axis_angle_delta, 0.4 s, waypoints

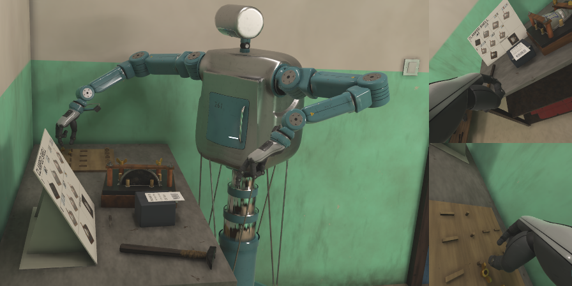R 448 -593 913, 0 0 -100, 100 2 0, 16, tips 15 25 124, 15 69 125, 6 44 74. L 379 359 988, 0 0 -100, -95 30 0, 0, tips 33 -78 95, 29 -110 121, 5 -40 64. Base. Camera 1661 1331 1535, -72 -65 -26, -68 73 6

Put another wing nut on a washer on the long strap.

right position: -2.8 -1.9 -2.6; rotation: 0.04 0.09 -0.99 4.1; gripper: 1.6; thumb: 0.0 0.0 0.0; index: -0.1 0.0 0.0; middle: 0.0 0.0 0.0
left position: 0.0 0.0 0.0; thumb: 0.0 0.0 0.0; index: 0.0 0.0 0.0; middle: 0.0 0.0 0.0
